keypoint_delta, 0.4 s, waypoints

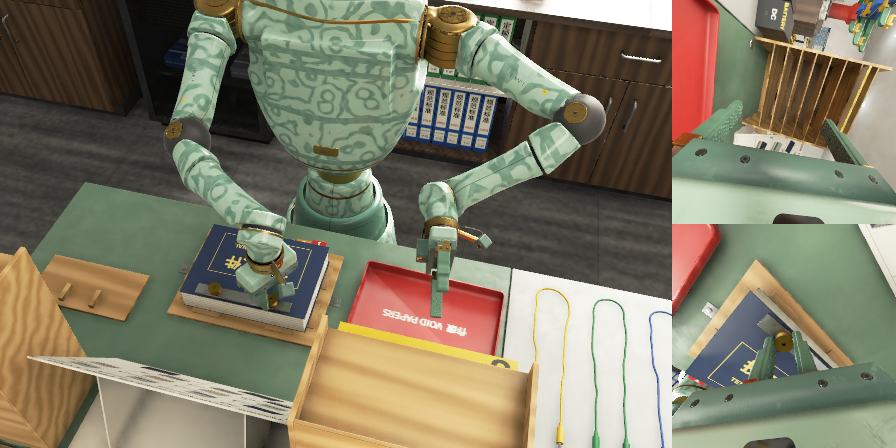R -129 1065 743, 0 100 1, -73 1 -68, 25. L 186 976 680, -10 21 -97, -4 -98 -21, 110. Base. Camera 1147, 0 75 66, 100 0 0

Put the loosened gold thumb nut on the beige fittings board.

R501495501477499487522499513 L500500500 B500500500
